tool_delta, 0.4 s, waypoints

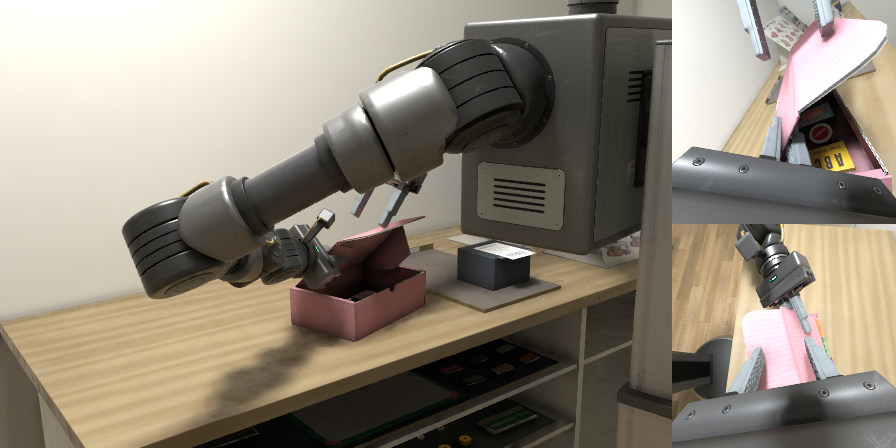R 58 277 1264, -50 80 -33, -73 -18 67, 56. L -12 354 1263, 45 25 86, 53 70 -48, 9. Base. Camera 492, -1 23 97, 100 3 0

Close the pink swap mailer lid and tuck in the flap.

R473507537500500500497 L501496499501501499491 B500500500
